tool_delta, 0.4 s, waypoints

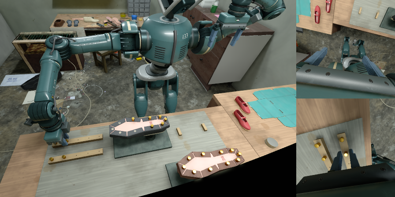R -325 605 287, 0 100 -1, -21 1 98, 22. L 357 280 623, 0 100 0, -98 0 -22, 110. Base. Camera 1541, 5 73 68, 100 -7 0

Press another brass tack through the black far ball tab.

R500500500500500500478 L500500500 B500500500
